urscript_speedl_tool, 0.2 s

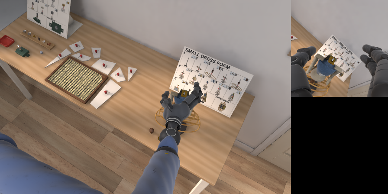R 160 891 580, 27 25 93, 85 -51 -11, 123, tips 0 -75 176, 15 71 178, -15 71 178. Base. Camera 2087, 0 85 53, 100 0 0

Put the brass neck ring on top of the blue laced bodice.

speedl(in_tool([-0.042, -0.040, -0.011, 0.32, 0.06, -0.60]), a=5)
rq_move(74)
set_thumb([0.000, 0.027, 0.002])
set_index([0.000, -0.038, -0.003])
set_middle([0.000, -0.038, -0.002])
set_base([0.000, 0.000, 0.00])
